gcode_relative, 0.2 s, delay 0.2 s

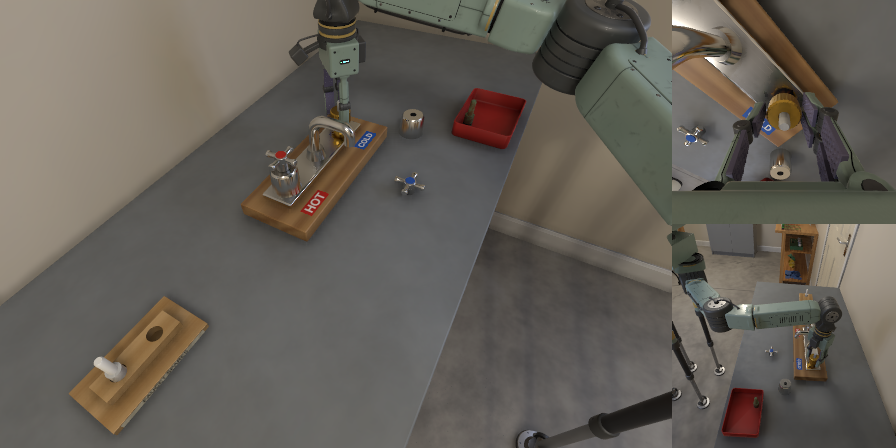R 826 -215 841, 0 0 -100, 79 -61 0, 46. Base. Camera 445 286 1243, 40 -50 -77, -80 -60 -3

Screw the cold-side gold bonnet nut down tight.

G91 G1 X0.2 Y0.2 Z0.7 A0.0 B0.0 C24.2 S46.2
